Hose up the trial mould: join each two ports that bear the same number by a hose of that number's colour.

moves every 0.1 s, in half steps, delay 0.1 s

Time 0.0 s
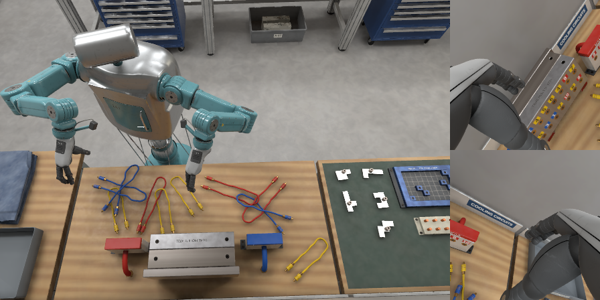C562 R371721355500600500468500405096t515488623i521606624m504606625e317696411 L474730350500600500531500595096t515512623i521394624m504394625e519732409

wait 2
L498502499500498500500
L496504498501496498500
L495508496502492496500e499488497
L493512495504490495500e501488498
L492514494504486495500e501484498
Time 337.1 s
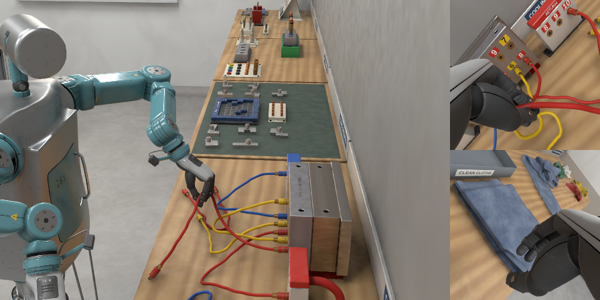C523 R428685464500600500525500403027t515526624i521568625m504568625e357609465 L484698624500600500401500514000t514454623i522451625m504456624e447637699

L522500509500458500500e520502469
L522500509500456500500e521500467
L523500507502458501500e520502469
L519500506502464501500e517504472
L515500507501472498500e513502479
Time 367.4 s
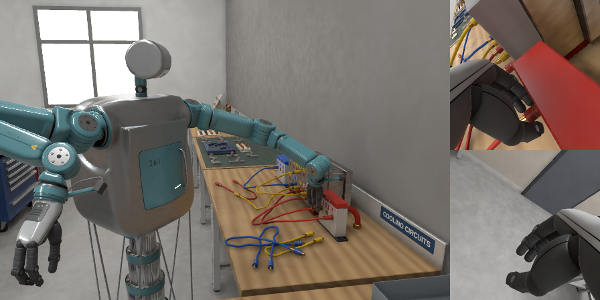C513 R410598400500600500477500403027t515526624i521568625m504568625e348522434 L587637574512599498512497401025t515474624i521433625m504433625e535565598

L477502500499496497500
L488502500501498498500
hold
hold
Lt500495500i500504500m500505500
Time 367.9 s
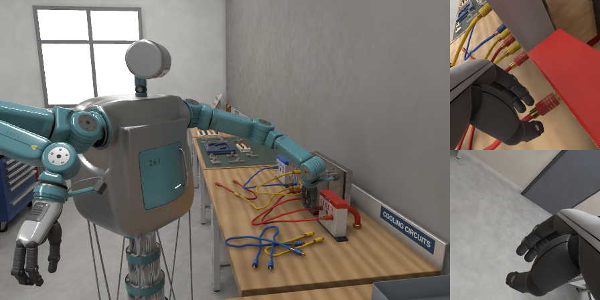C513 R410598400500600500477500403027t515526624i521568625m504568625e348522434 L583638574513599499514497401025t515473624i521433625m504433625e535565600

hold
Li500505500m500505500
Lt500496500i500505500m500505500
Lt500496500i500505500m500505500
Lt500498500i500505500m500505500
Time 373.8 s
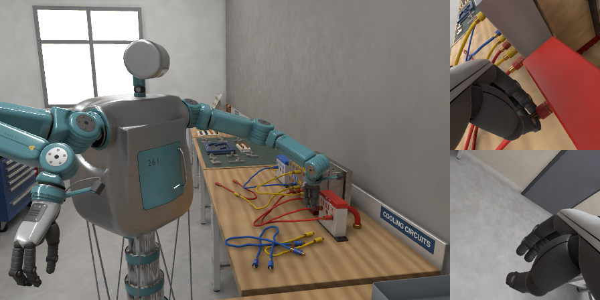C513 R409598400500600500477500403027t515526624i521568625m504568625e348522434 L585637575508600497514496401004t514468625i521448624m504449627e535565598

hold
L528502512
L529502510
L529502510502490497500
L529502510502486497500
L529502510501496498500e505492484
L530502513499508502500
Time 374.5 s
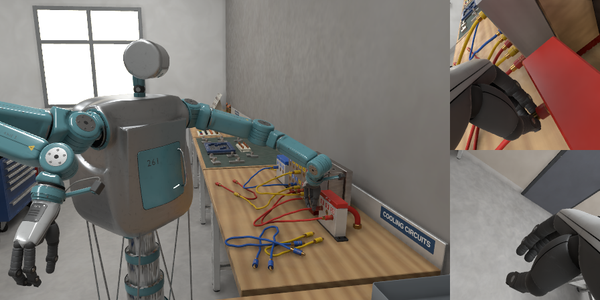C513 R409598400500600500477500403027t515526624i521568625m504568625e348522434 L585637575507600498519497402004t514468625i521448624m504448627e535565595

L529502515499512497500
L529504515500512488500
L527504514503502483500
L526504511502490485500
L529504510500488493500
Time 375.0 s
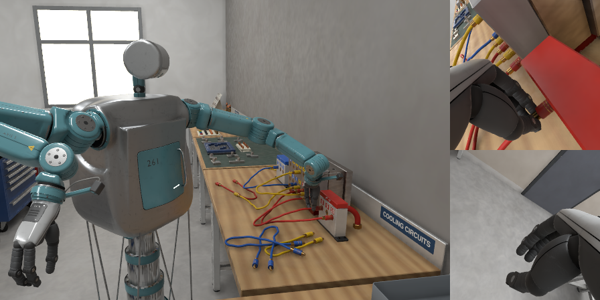C513 R409598400500600500477500403027t515526624i521568625m504568625e348522434 L585637576510599498511496401004t514468625i521448624m504449627e535565598

L529502510500494500500
hold
hold
L532502512
L537504512501496494500
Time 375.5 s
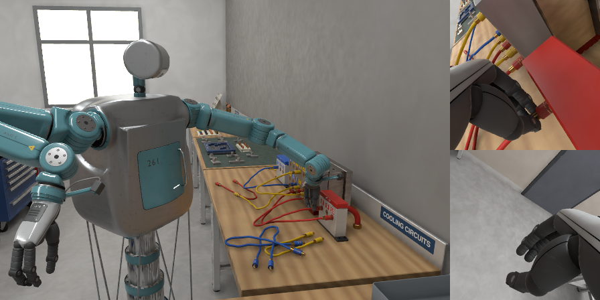C513 R409598400500600500477500403027t515526624i521568625m504568625e348522434 L585637575508600498514497401004t514468625i521448624m504449627e535565597

L535504511501490494500
L535504511500486496500
L537504512498494499500
L536502514498506499500
L536502514500512493500
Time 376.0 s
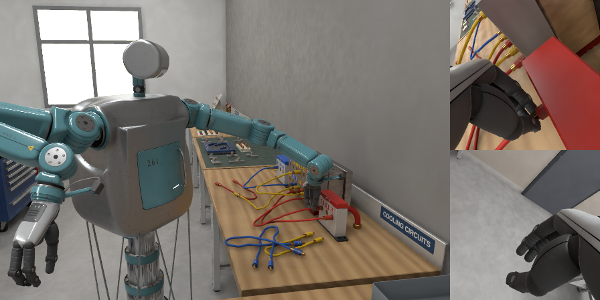C513 R409598400500600500477500403027t515526624i521568625m504568625e348522434 L585637575505600497517497402004t513468625i521448624m504449628e535565595

L536504514501512487500
L534506513503502483500
L532506512502490485500
L535504511501490491500
L537504512498494499500
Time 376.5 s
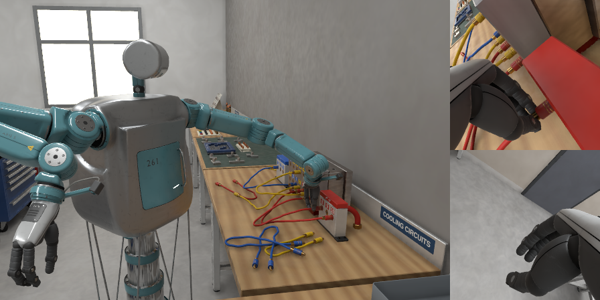C513 R409598400500600500477500403027t515526624i521568625m504568625e348522434 L585637575511599498514496401004t513468625i521448624m504449627e535565598

hold
hold
hold
L525504508502498497500
L514502504501498498500
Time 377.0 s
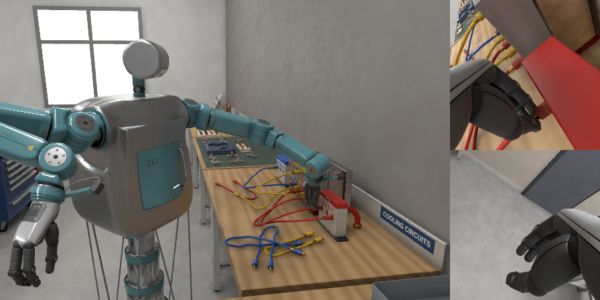C513 R409598400500600500477500403027t515526624i521568625m504568625e348522434 L585637575508600497514496401004t514468625i521448624m504449627e535565597

L504502500500500500500
L496502500500500500500
L494502499
hold
L498502499
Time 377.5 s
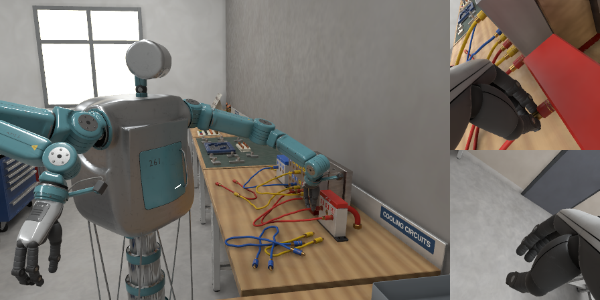C513 R410598400500600500477500403027t515526624i521568625m504568625e348522434 L584637575508600498514496401004t514467625i522448624m504449627e535565599

hold
R496500500 Lt507454476i497526485m502520488
R470500496 Lt506463483i498517491m501511492
R444500492 L498496499t503487495i499498498m500495496
R435500492 L494474499t501506500i500485501m500485499
R444500492 L485448498t501510500i500484501m498483499
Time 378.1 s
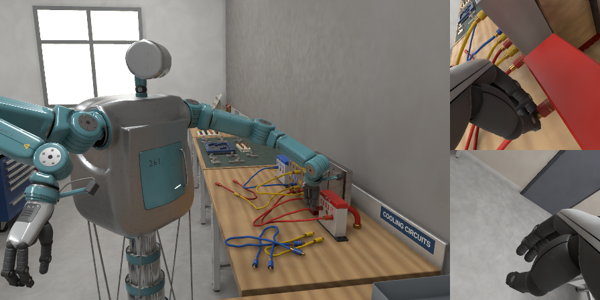C513 R402598399500600500477500403027t515526624i521568625m504568625e344515442 L584636575508600498514496401006t514465624i521444624m505444626e535564599

R466498494 L473424495502500501500m499487499e502464532
L459414494503502502500t500507500i500495500m500495499e502456536
L446402501504508500500t500502500e498450547
L436398513503518502500e491430562
R499500502 L434414540502534504500e478432580
